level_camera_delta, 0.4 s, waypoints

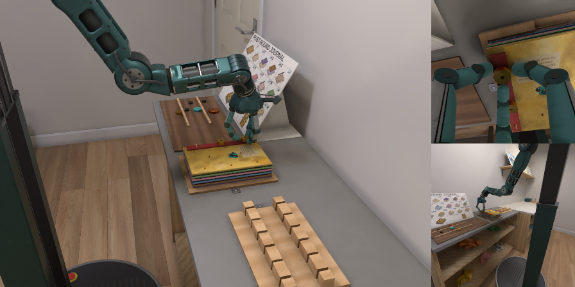R 88 554 1025, 0 100 -1, -48 -1 -88, 32, tips 0 -25 152, 20 11 151, -21 12 152. Base. Camera 630, 0 49 87, 100 0 0

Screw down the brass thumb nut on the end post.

R502500501501387500489t500507500i495497501m506496501 B500500500
